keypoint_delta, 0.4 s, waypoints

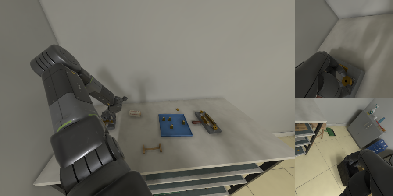R 481 264 -230, 1 100 0, 82 -1 57, 96, tips 15 -12 123, 21 106 124, 4 106 125, -13 107 122, -28 104 102. L -274 528 518, 0 100 1, 89 0 -46, 11, tips 15 -28 125, 15 -62 126, 6 -45 63, -10 -43 56, -22 -42 51. Base. Head 56 32. Camera 576, -1 54 84, 100 2 0

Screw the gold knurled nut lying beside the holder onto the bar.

R500500500 L500500500484500495517501501t501490498i502508497m500500500r500500500l500500500 B500500500
